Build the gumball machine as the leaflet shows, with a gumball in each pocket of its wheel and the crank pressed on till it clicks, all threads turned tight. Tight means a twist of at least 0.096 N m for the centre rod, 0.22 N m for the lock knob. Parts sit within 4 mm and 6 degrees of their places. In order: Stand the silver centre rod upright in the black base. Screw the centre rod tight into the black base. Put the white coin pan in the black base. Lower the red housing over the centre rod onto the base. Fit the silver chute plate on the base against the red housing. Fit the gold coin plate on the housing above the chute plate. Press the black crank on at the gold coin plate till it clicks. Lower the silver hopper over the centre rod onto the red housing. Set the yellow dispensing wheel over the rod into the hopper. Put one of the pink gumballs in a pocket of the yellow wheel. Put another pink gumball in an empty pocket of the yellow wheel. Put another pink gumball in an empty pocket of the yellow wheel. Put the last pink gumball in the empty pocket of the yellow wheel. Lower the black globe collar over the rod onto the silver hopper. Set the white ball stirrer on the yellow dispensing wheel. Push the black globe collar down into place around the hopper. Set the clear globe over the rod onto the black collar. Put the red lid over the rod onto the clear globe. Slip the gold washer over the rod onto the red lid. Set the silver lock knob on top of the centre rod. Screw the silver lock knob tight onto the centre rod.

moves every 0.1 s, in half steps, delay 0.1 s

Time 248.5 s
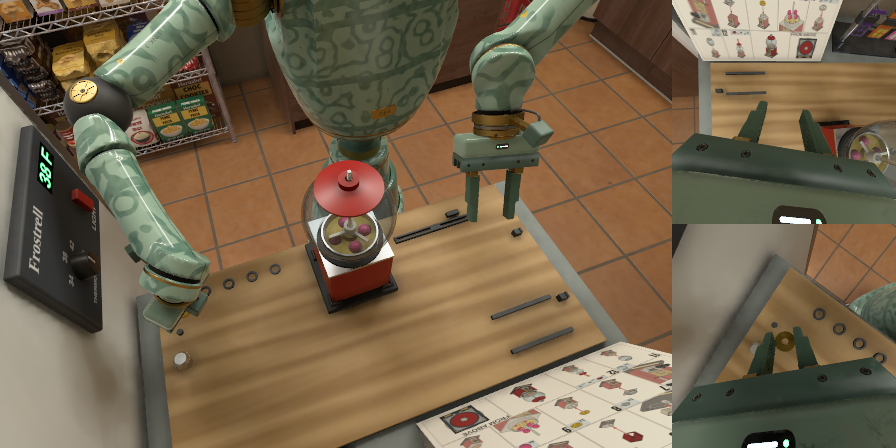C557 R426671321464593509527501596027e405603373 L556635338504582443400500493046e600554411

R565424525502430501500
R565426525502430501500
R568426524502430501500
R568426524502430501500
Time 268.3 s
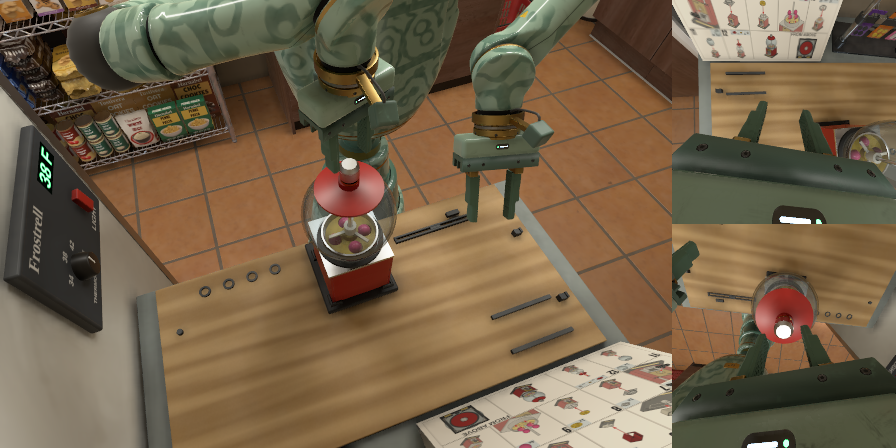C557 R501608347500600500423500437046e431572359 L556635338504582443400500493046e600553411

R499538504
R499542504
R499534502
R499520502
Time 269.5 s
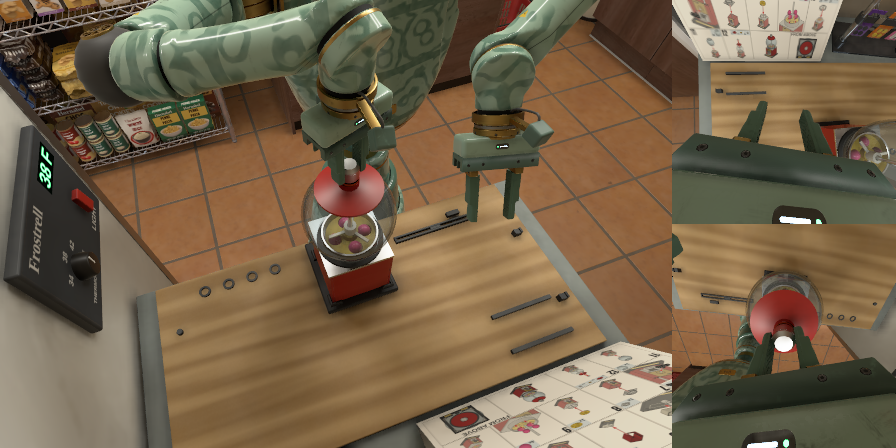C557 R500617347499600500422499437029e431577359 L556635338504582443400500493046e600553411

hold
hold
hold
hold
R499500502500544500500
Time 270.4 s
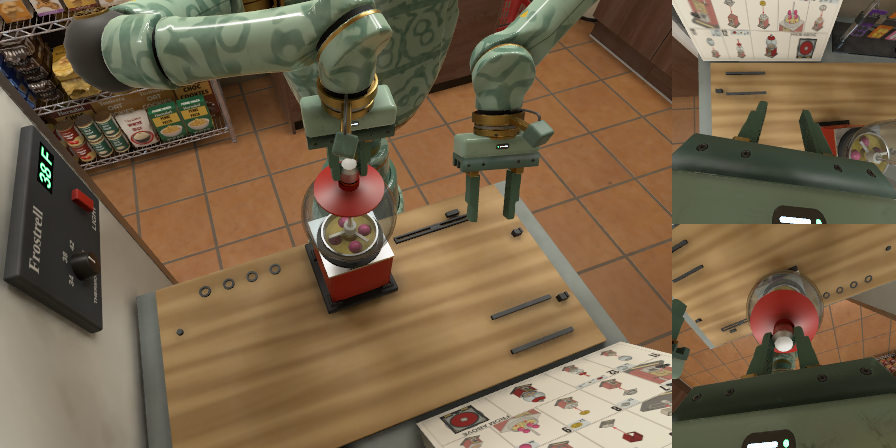C557 R501617347499600500400499500029e430571360 L556635338504582443400500493046e600553411

R500500500500610500500
R500500500500610500500
R497500501500608500500
R497500501500608500500
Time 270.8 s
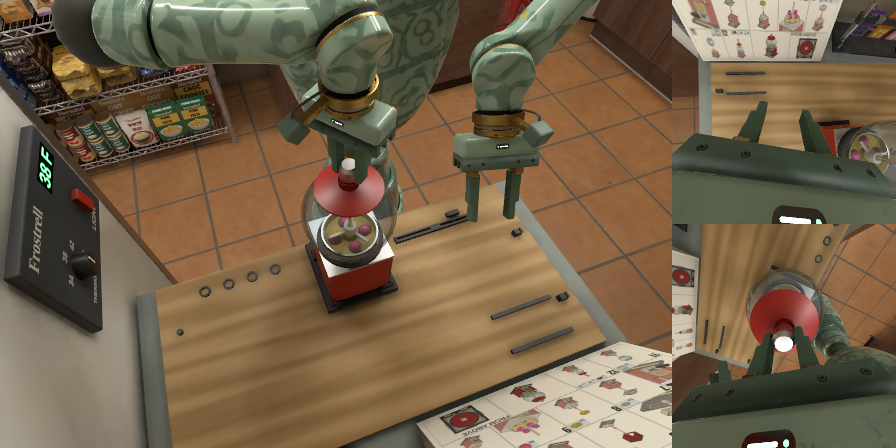C557 R501617347499600500430500571029e430564363 L556635338504582443400500493046e600554411

R497500501500608500500
R497500501500608500500
R497500501500610500500
R497500501500610500500
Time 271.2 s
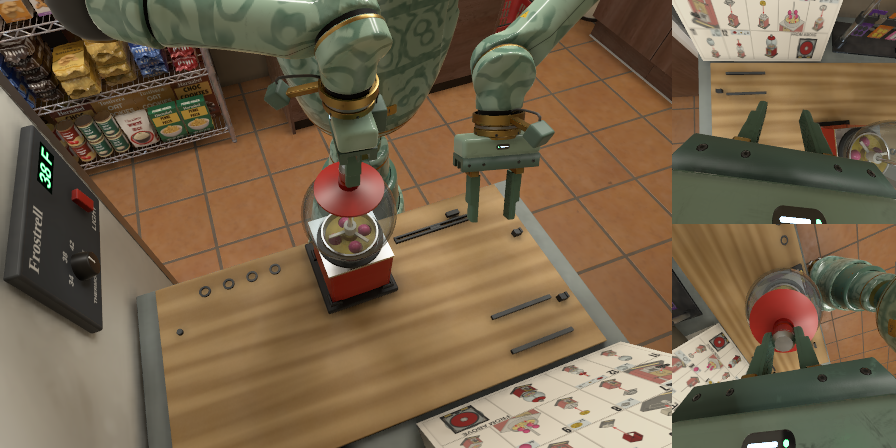C557 R501617347499600500501500600029e431557365 L556635338504582443400500493046e600553411

R499500502500608500500
R499500504500608500500e510460520
R499500504500608500500e506472514
R499500504500608500500e502488507
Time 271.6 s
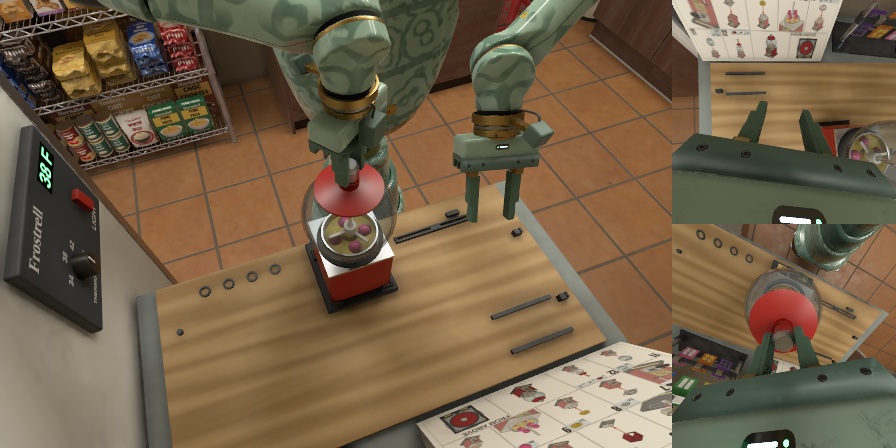C557 R501617347499600500571501571029e433550369 L556635338504582443400500493046e600554411

R499500504500610500500e501494503
R499500504500608500500e500500500
R499500504500608500500e498502499
R499500504501608498500e498502499
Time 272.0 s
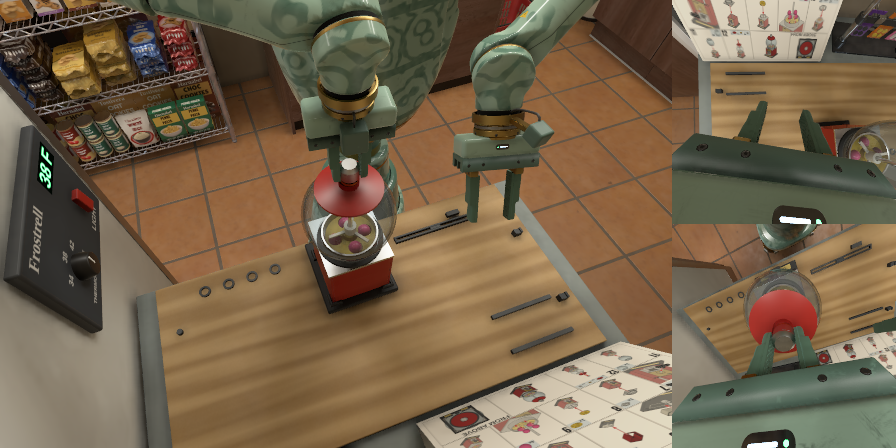C557 R500617347499600499600501500029e433549369 L556635338504582443400500493046e600554411

R501500504501610498500e500500500
R501500504502608501500e503494503
R501500504503608499500
R501500504501608498500
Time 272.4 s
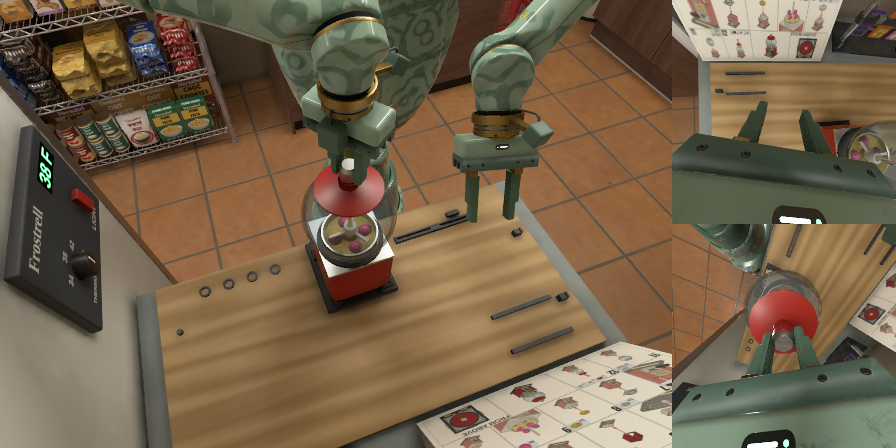C557 R500617347499600500570500429029e433547370 L556635338504582443400500493046e600554411

R501500504500602500500
R501500503500566500500
hold
hold
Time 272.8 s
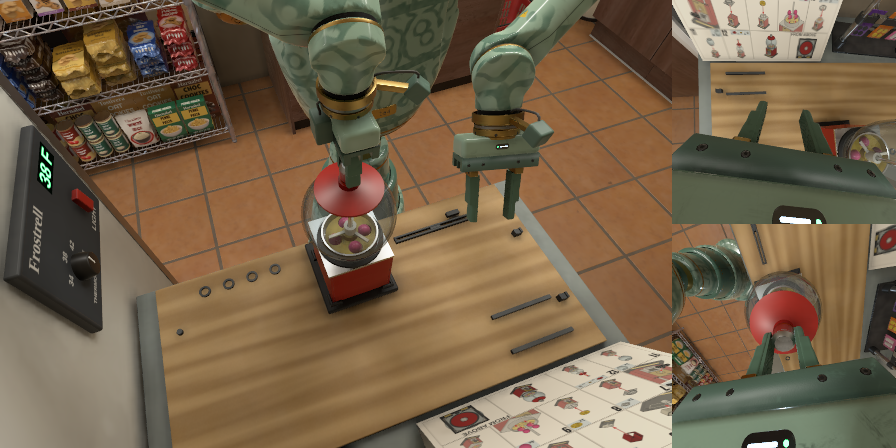C557 R500617347500600500529500404029e436542373 L556635338504582443400500493046e600554411

hold
R501500503500500500510
hold
hold
hold
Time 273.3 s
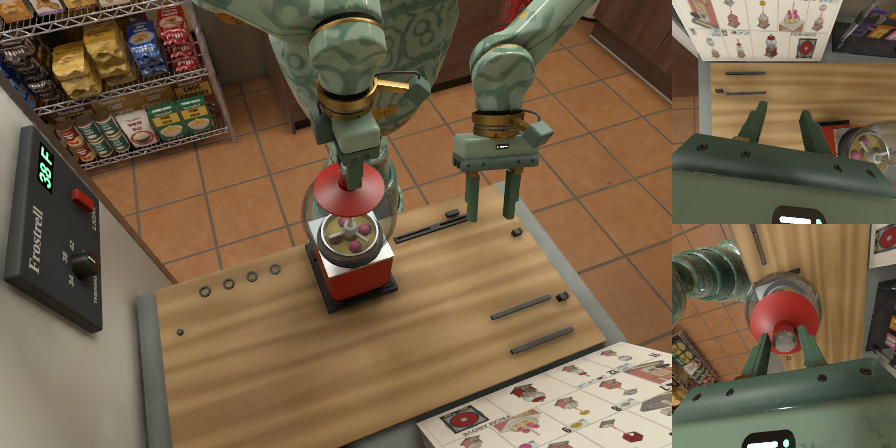C557 R500617347500600500529500404039e436542373 L556635338504582443400500493046e600554411

R500500500500476500500
R499500502500434500500
R499500502500402500500
R499500502500392500500
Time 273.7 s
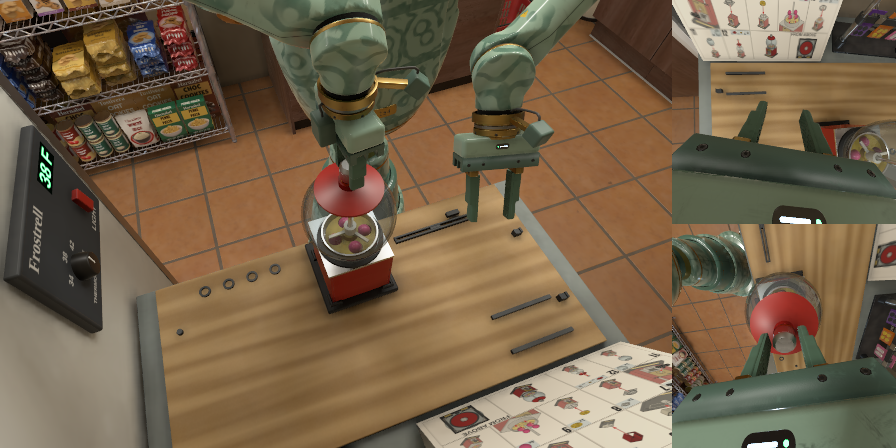C557 R500617347500600500556500417039e434546371 L556635338504582443400500493046e600554411

R500500500500390500500
R500498500500390500500
R500498500498390499500
R499500502498390499500
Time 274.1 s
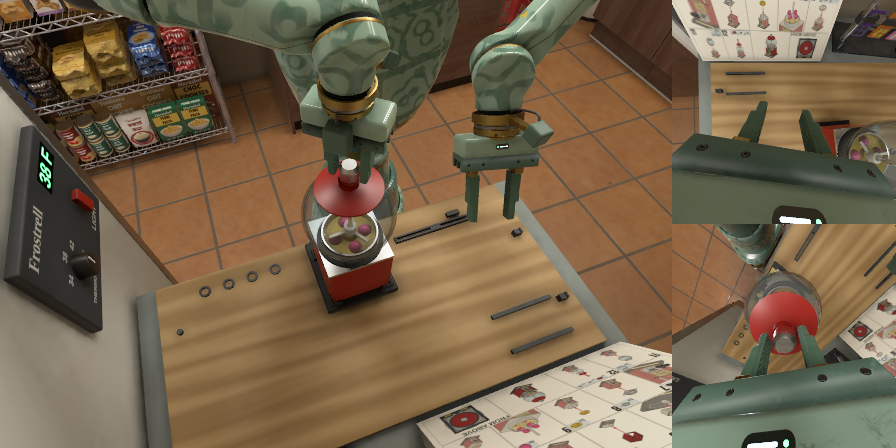C557 R501617347500600500598500481039e431555366 L556635338504582443400500493046e600553411

R499500502500390500500
R500500500500390500500
R500500500500390500500
R499500502499390502500
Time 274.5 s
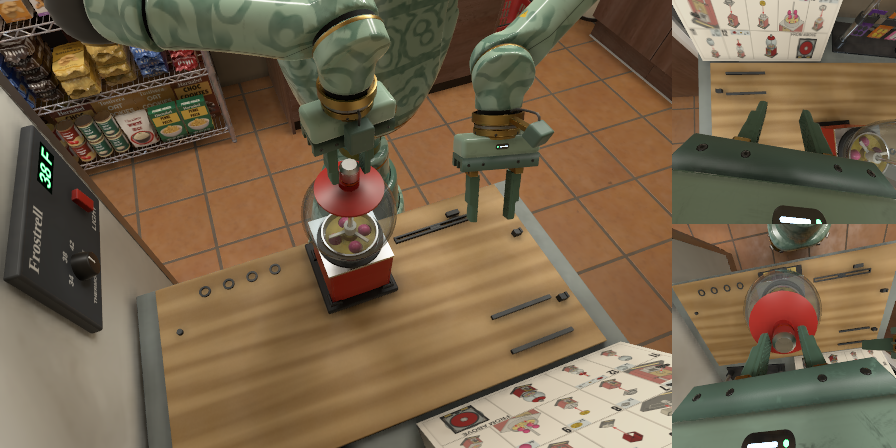C557 R501617347500600500582500557039e430562363 L556635338504582443400500493046e600554411

R499498502500390500500
R499500502500392500500
R499500502498390499500
R499500502498390499500
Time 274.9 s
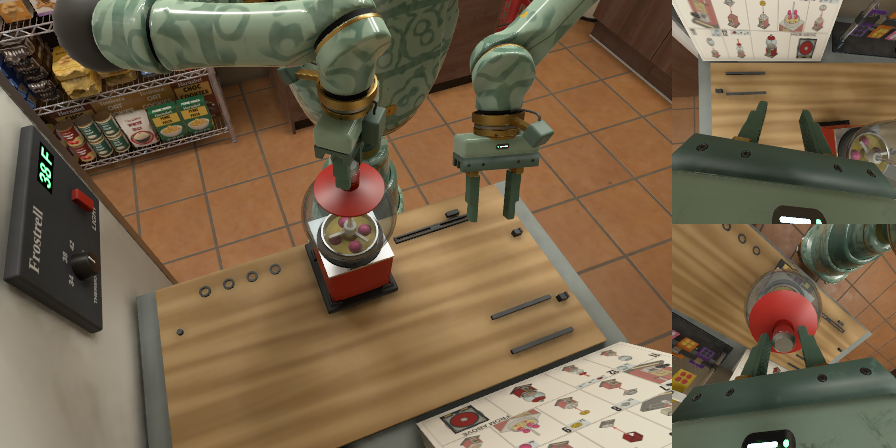C557 R500617347500600500507500600039e430569361 L556635338504582443400500493046e600554411

R500500500500390500500
R500500500500390500500
R499500502500390500500
R499498502498390499500
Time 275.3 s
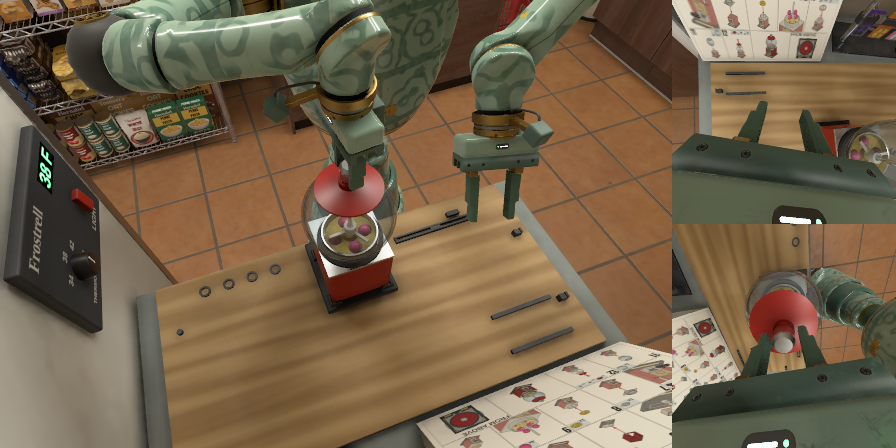C557 R501617347500600500441500581039e430576359 L556635338504582443400500493046e600554411

R499498502498392499500e507540492
R499500502499390502500
R500502500499390502500e508526494
R500500500500390500500e505512497
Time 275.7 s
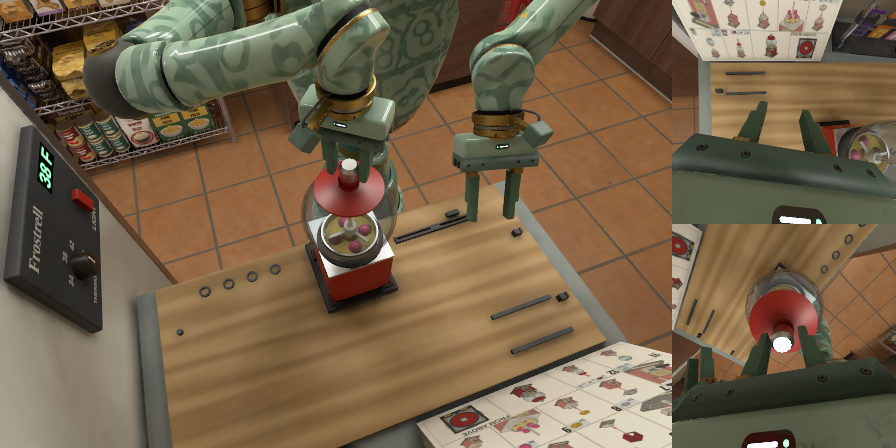C557 R500617347499600500400499506039e432583357 L556635338504582443400500493046e600554411

R499498502500390500500e500502500
R499498502500392500500e500500500
R500500500498392499500e500502500
R500502500500390500500e503504499
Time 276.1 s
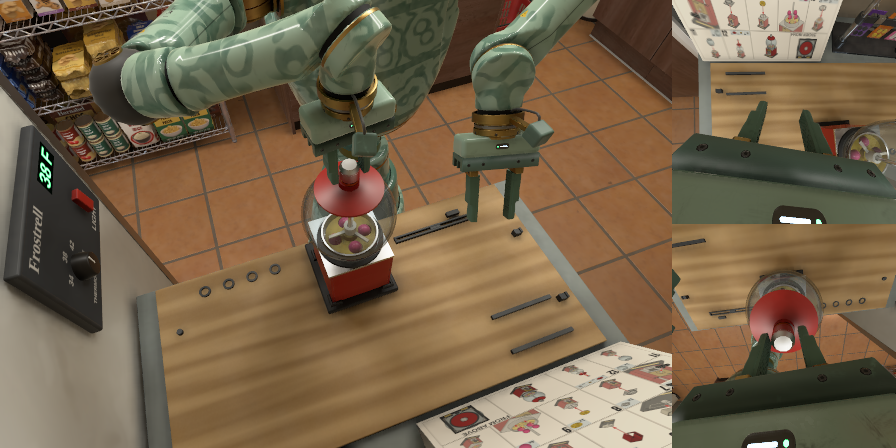C557 R500617347499600500420499441039e432584357 L556635338504582443400500493046e600553411

R500498500500414500500e500498500
R499498502500456500500
hold
hold
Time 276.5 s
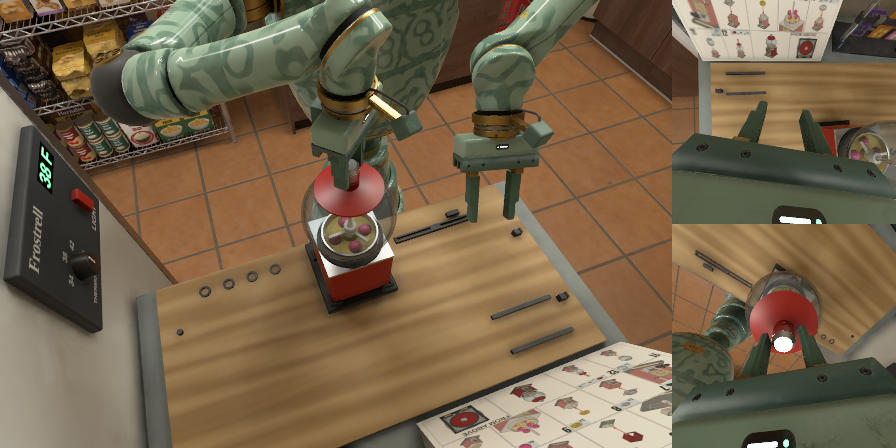C557 R500617347499600500458499409039e432584357 L556635338504582443400500493046e600553411

hold
R500500500500500500461
hold
hold
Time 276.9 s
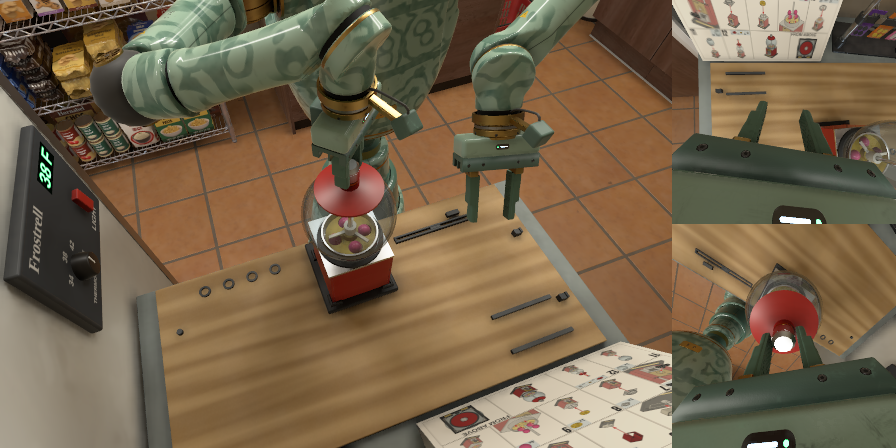C557 R500617347499600500458500409029e432584357 L556635338504582443400500493046e600554411

hold
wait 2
R499498502500546500500
R499498502500592500500
R499498502500612500500
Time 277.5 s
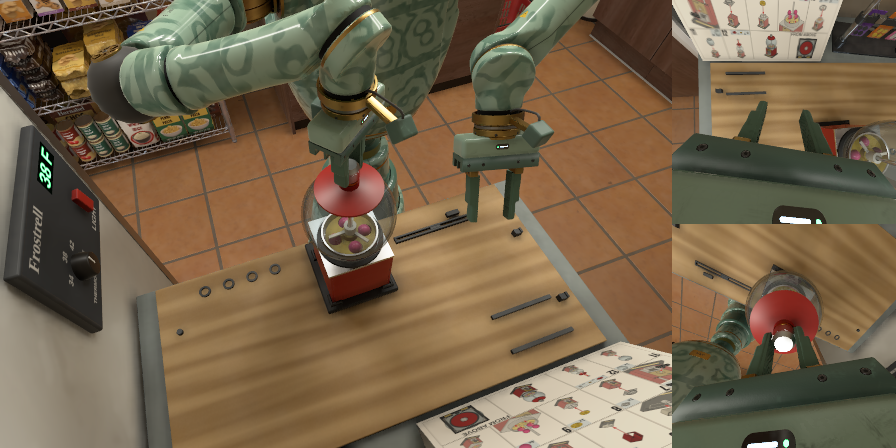C557 R500618347499600500432499427029e431581358 L556635338504582443400500493046e600554411

R500498500500612500500
R500498500500612500500
R500498500500614500500
R500498500500614500500
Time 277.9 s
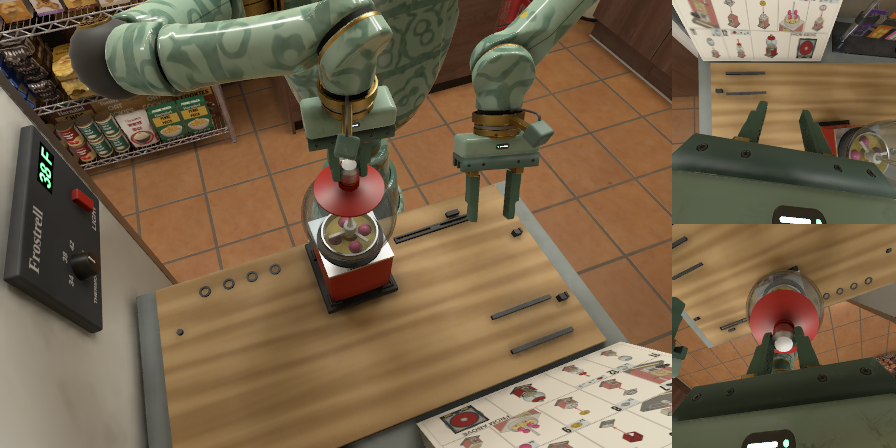C557 R501618347499600500400499510029e430573360 L556635338504582443400500493046e600554411

R500500500500614500500
R498500499500612500500
R497500501500612500500
R497500501500612500500
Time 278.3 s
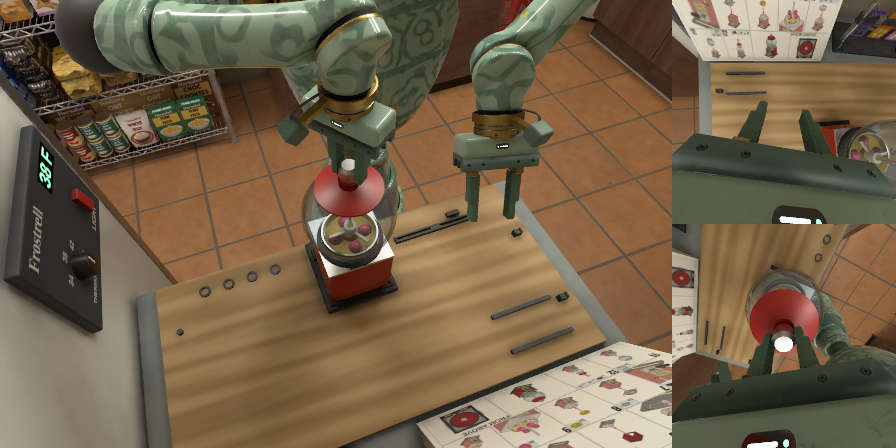C557 R501618347500600500431500572029e430566362 L556635338504582443400500493046e600554411

R497500501500612500500
R497500501500612500500
R497500501500612500500
R497500501502614501500
